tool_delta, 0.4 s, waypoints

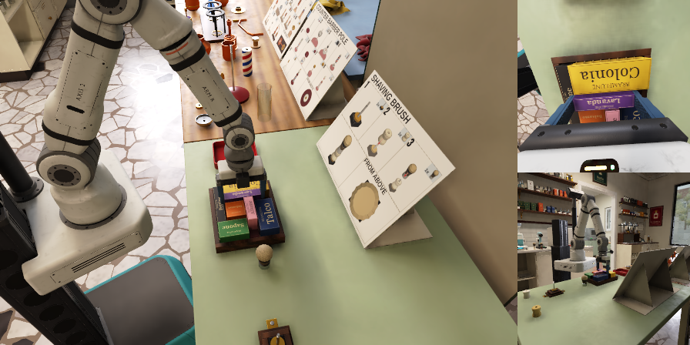R -51 742 653, 0 100 0, 98 0 18, 99. Base. Camera 1565, -1 71 71, 100 1 0

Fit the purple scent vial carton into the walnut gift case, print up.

R500500498500500500511 B500500500
